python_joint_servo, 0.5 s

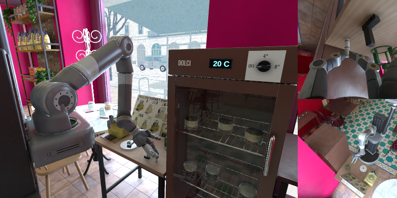R joints -16 56 4 127 -135 51 81, 535 5 70, 48 -43 -76, 69 73 3, 7, tips 0 -18 175, 30 122 159, 0 13 177, -30 122 159. Torso joints 801. Base. Camera -32 -650 639, 60 76 -26, 78 -62 -1
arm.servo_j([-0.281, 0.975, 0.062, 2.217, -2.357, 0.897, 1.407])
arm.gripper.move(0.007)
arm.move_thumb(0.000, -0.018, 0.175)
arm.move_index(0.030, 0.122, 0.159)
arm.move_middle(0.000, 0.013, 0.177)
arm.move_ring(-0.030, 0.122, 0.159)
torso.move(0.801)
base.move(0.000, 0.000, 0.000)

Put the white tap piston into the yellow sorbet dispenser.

arm.servo_j([-0.359, 0.725, 0.123, 2.334, -2.169, 0.826, 1.206])
arm.gripper.move(0.000)
arm.move_thumb(0.000, 0.003, 0.165)
arm.move_index(0.030, 0.107, 0.170)
arm.move_middle(0.000, -0.018, 0.160)
arm.move_ring(-0.030, 0.107, 0.170)
